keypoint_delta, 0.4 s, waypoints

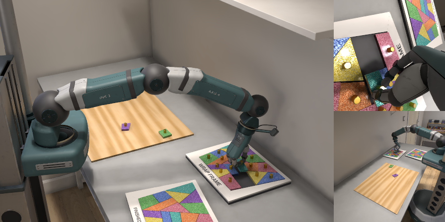R 213 938 1373, 8 92 39, -75 32 -59, 4, tips 21 23 125, 20 44 116, 5 40 64. Base. Camera 985, -2 46 89, 100 4 0

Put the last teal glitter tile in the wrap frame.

R501508500496502498502499503t499505499i500497498m500500500 B500500500
